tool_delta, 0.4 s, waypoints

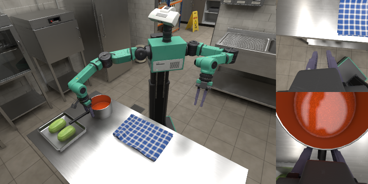R -368 777 773, 4 100 6, 79 0 -62, 45. L 323 618 669, -19 91 -38, -89 0 46, 22. Camera 831, -3 61 79, 100 4 0

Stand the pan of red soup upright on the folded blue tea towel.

R503500529500500500500 L500500500
